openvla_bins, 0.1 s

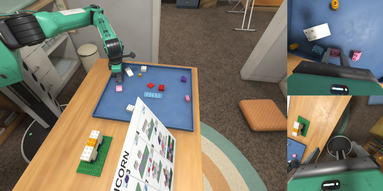R -496 95 328, 3 64 77, -87 39 -29, 110. L -139 -102 866, 3 64 77, 6 77 -64, 31. Base. Camera 1398, -3 -64 -77

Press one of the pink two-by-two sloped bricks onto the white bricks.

128 128 128 128 128 128 255 128 128 128 128 128 128 1 128 128 128
